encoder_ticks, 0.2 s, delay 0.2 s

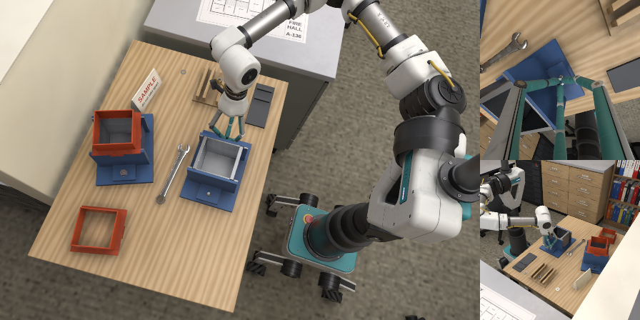R joints 103 48 -105 104 -82 69 21, 508 -103 59, -1 20 -98, -84 -52 -11, 7, tips 0 -8 199, 9 5 200, -8 6 200. Torso joints 259. Base. Camera 421 319 987, 2 -37 -93, -95 -31 10
3220,2592,850,3234,1120,2836,2291,7,0,-8,199,9,5,200,-8,6,200,259,0,0,2048

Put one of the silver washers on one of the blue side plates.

3216,2591,849,3234,1114,2830,2293,0,0,0,196,-1,-1,195,1,0,196,259,0,0,2048
